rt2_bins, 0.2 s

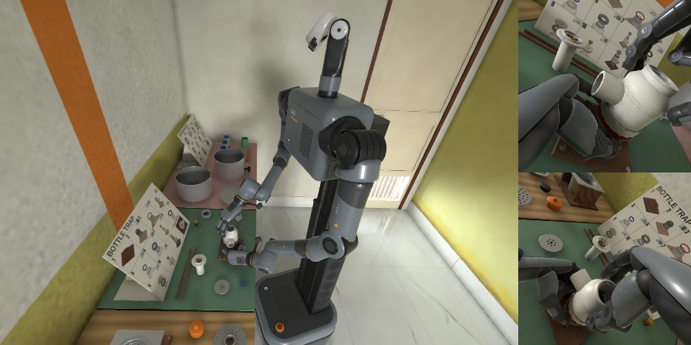R 367 -74 135, 0 0 -100, 96 27 0, 61, tips 17 8 124, 27 86 125, 6 85 125, -14 43 57. L 368 -65 41, 0 -93 -38, -99 -5 12, 35, tips 16 -12 123, 27 -82 125, 6 -45 63, -14 -42 57. Base. Camera 501 663 930, -28 -79 -54, -95 30 4

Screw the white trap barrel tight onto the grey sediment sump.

0 128 129 133 128 127 209 47 128 123 128 129 133 128 128 133 128 128 126 132 128 128 128 128 128 128 203 128 128 128 128 128 128 128 128 128 128 128 128 128 128 128
